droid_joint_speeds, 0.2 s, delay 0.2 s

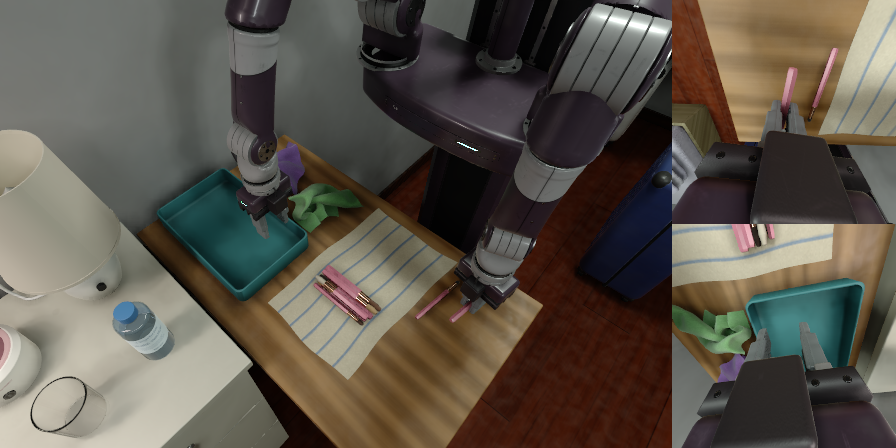R joints -2 50 4 111 0 15 -88, 435 -173 122, 0 0 -100, 100 1 0, 43. L joints 8 12 76 93 12 -2 -29, 279 223 65, 0 1 -100, -16 -99 -1, 11. Torso joints 811. Base. Camera 706 275 790, -43 -42 -80, -68 73 -2

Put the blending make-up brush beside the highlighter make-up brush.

[0.00, 0.00, 0.00, 0.00, 0.00, 0.00, 0.00, 0.54, -0.40, 0.22, -0.31, 0.04, -0.19, 0.01, -0.04, 0.91, 0.000, 0.000, 0.000, 0.00]
